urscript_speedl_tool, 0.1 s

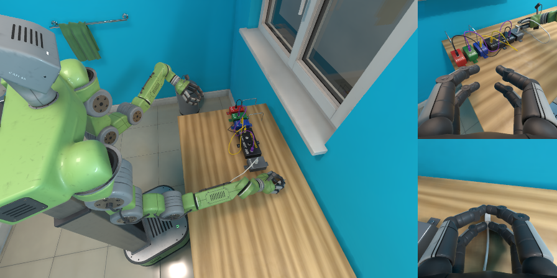R 322 898 398, 80 50 33, 38 0 -92, 0, tips 18 -6 143, 18 3 141, -18 8 144, -18 -8 144. L -84 750 854, 77 55 -34, -40 0 -91, 28, tips 18 22 147, 18 -21 146, -18 -22 146, -18 22 146. Base. Camera 924, -3 80 60, 100 3 0

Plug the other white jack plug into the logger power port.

speedl(in_tool([0.026, 0.001, -0.014, 0.00, 0.00, 0.00]), a=5) # right
rq_move(255) # right
set_thumb([0.000, 0.000, 0.000]) # right
set_index([0.000, 0.000, 0.000]) # right
set_middle([0.000, 0.000, 0.000]) # right
set_ring([0.000, 0.000, 0.000]) # right
speedl(in_tool([0.000, 0.000, 0.000, 0.00, 0.00, 0.00]), a=5) # left
rq_move(199) # left
set_thumb([0.000, 0.000, 0.000]) # left
set_index([0.000, 0.000, 0.000]) # left
set_middle([0.000, 0.000, 0.000]) # left
set_ring([0.000, 0.000, 0.000]) # left
set_base([0.000, 0.000, 0.00])
